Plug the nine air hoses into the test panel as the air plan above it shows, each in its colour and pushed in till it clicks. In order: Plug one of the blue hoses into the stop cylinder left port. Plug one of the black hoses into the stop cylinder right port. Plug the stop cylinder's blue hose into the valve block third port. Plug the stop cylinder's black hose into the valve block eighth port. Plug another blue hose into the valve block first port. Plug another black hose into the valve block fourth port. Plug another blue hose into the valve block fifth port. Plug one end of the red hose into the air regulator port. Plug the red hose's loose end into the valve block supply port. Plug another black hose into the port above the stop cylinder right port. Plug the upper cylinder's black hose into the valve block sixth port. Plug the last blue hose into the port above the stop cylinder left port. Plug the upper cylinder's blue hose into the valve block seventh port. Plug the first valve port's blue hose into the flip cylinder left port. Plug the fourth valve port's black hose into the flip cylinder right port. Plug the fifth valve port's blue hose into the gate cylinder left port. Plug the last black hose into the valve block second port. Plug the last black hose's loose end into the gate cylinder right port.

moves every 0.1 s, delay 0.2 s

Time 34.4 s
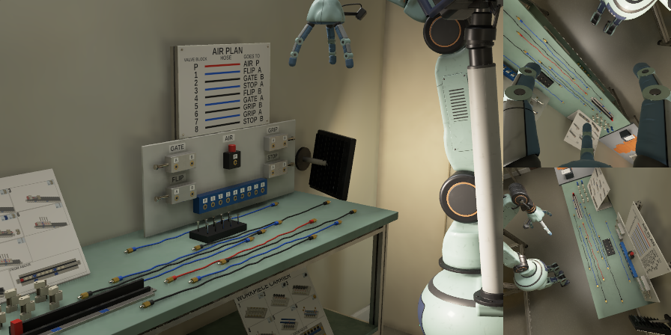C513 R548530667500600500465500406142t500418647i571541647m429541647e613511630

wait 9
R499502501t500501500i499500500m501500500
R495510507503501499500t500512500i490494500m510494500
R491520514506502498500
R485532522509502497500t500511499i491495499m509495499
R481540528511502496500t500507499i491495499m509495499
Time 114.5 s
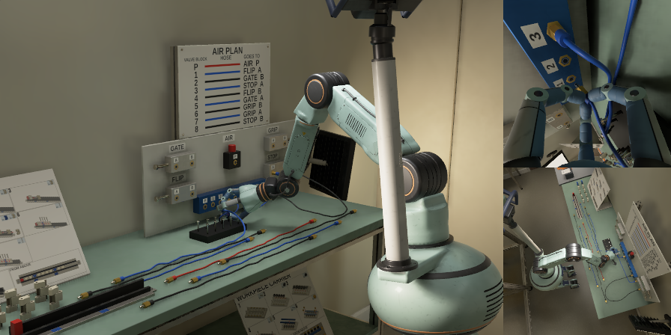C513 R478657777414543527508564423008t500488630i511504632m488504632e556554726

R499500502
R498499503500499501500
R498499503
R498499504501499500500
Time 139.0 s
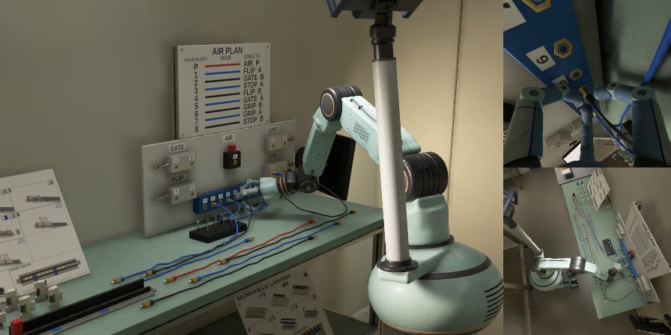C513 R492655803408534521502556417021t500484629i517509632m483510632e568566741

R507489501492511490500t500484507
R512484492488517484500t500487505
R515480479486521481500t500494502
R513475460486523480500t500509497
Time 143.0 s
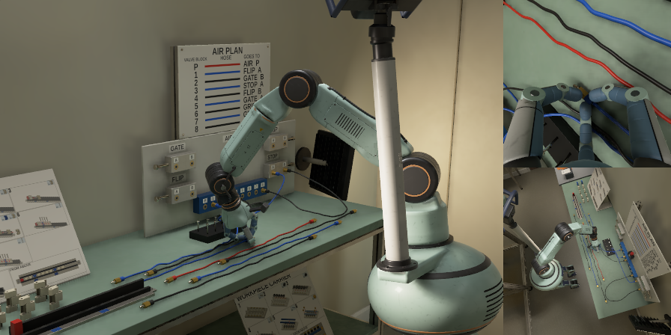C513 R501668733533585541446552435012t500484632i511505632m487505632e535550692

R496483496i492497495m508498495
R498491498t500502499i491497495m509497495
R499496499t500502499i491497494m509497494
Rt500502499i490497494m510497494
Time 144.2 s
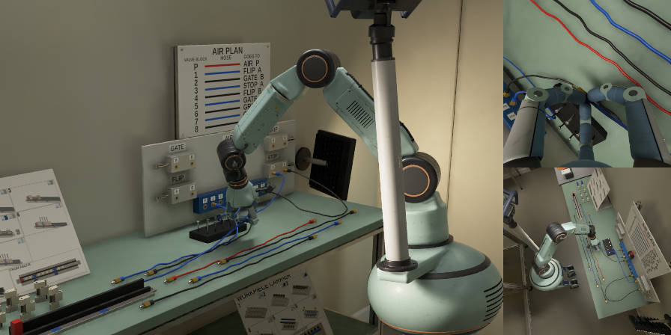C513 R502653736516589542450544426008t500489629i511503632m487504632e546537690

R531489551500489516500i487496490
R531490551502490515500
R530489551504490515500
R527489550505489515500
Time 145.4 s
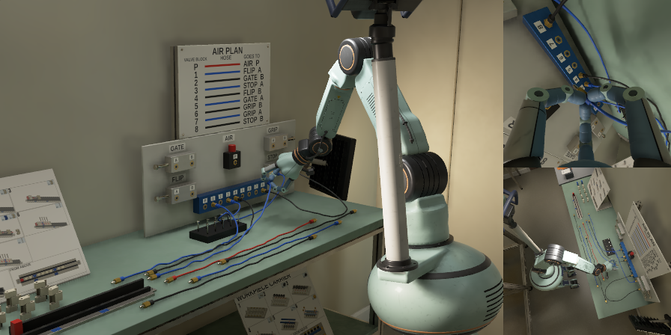C513 R515639792433563540480537409008t500489629i511503632m487504632e577530715

R478539522507485512500
R482536517505489509500
R486526511504493506500
R489514508503496504500t500502499m514496491
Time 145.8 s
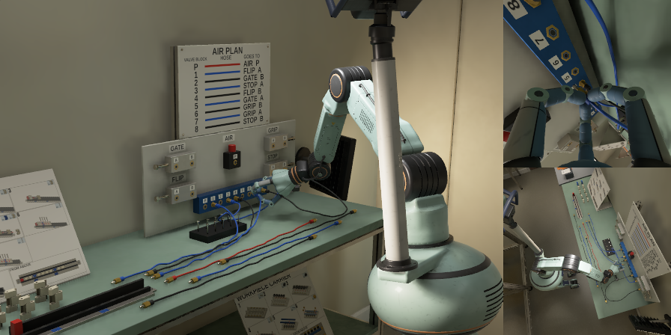C513 R505653802415546527495544410008t500489629i511503632m487504632e574551735

R492505504502498503500
hold
R499501500
hold
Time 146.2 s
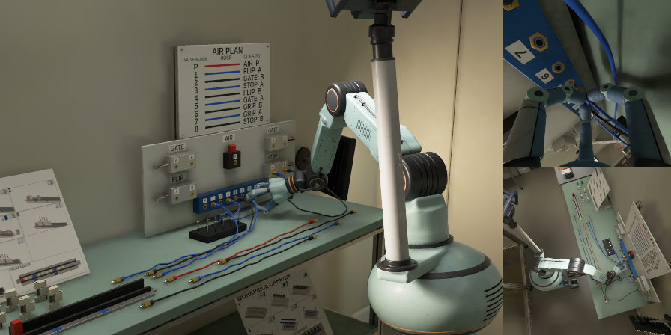C513 R501658805412540524498547412008t500489629i511503632m487504632e572562742

hold
hold
hold
R499500501
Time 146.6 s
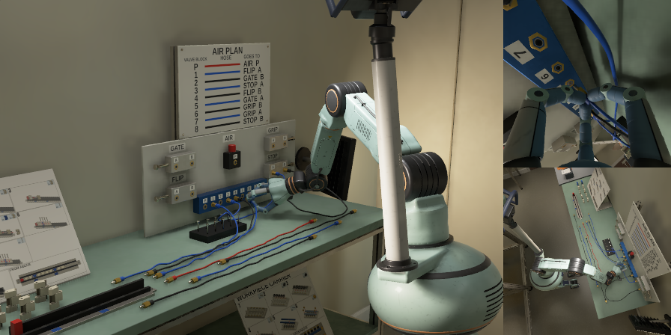C513 R501658805412540524498547412008t500489629i511503632m487504632e572563742

hold
hold
hold
hold
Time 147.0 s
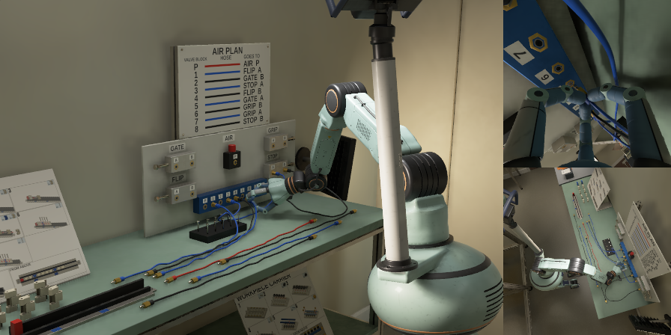C513 R501658805412540524498547412008t500489629i511503632m487504632e572563742

hold
hold
hold
hold
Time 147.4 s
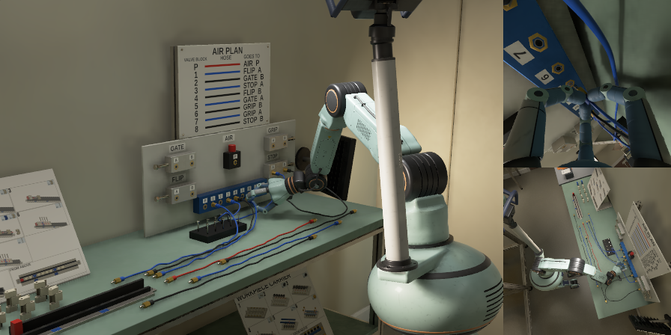C513 R501658805412540524498547412008t500489629i511503632m487504632e572563742

R499500500502498501500
R498500501504497501500
R497499502504497501500i486497489m514497490
R497499502503497502500
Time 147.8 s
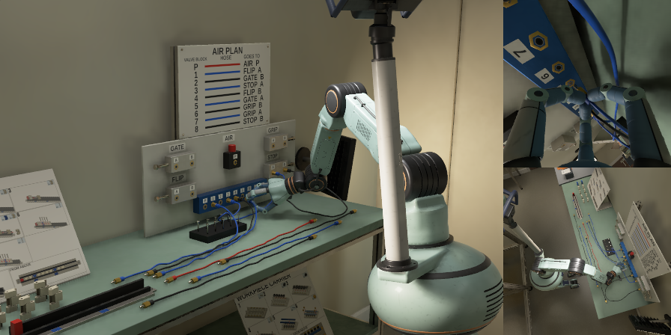C513 R501658805411539523499549413008t500489629i511503632m487504632e572563742

R496500502502498501500
R495500503
R496499504
R499498504
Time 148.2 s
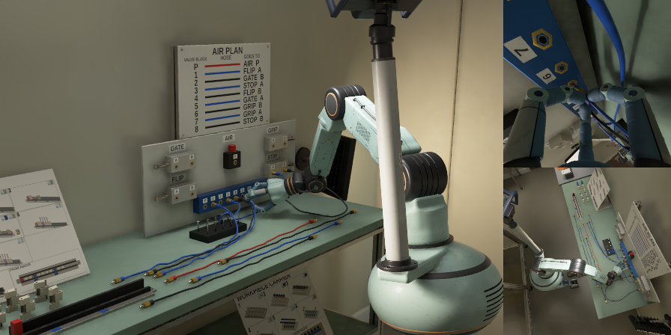C513 R499657806410537522501553415008t500489629i511503632m487504632e572565743

R500497505
R501495506
R501495506
R500496506
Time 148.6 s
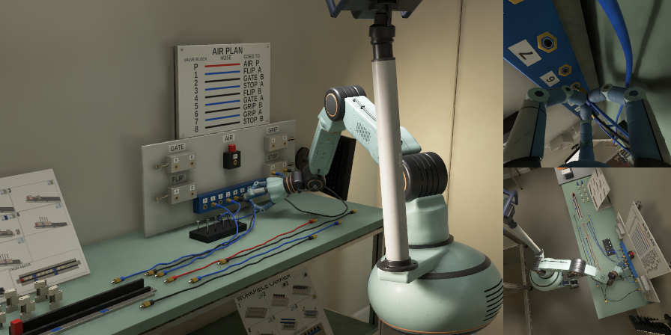C513 R499657808410537522501553415007t500490629i511505632m488505632e572566743

Rt500501500
Ri486495490
hold
hold
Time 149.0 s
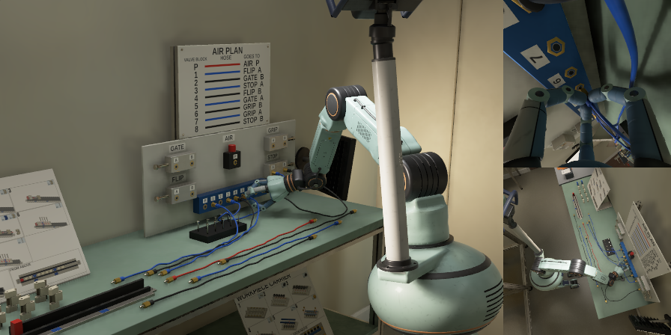C513 R499656809410537522501553415007t500490629i511505632m488505632e572566743

hold
hold
hold
hold
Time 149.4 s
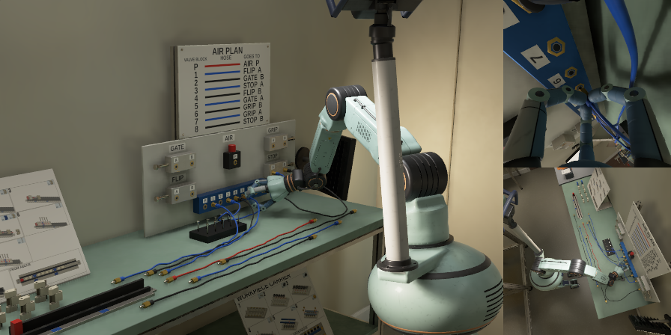C513 R499656809410537522501553415007t500490629i511505632m488505632e572566743

hold
hold
R497498503
R495498505t500505497i481492484m519492485
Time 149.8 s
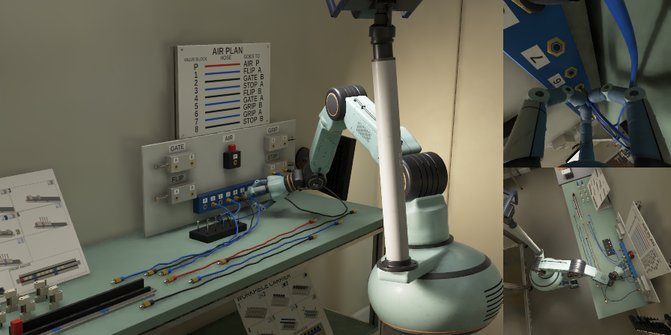C513 R499656809410537522501553415007t500490629i511505632m488505632e572566743

R493498507t500507495i478490481m521491482
R491499508m522491482
R489499509t500506497
R488499510t500506496i479489482m521490483
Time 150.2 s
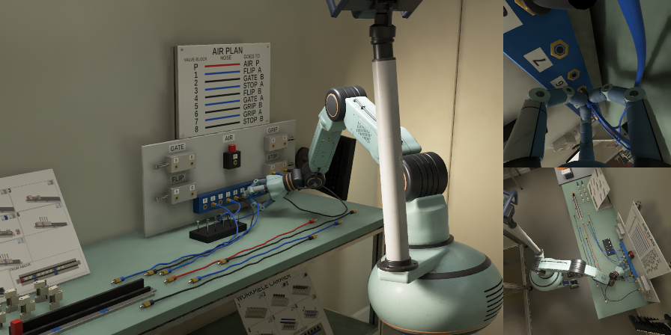C513 R498655810410537522501552415006t500492627i511505632m488505632e572566744

R489500509
R491500507
R496500503
R500500499
